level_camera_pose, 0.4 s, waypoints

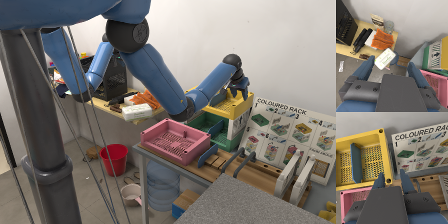R 341 505 1185, 35 83 43, 77 0 -64, 44. L -214 452 1502, 35 77 54, 84 0 -54, 94. Base. Camera 1624, 0 45 89, 100 0 0
R585626546535583543577500436044 L446613625535577554584500446094 B500500500

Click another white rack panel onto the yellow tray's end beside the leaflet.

R597638513533585540577500437044
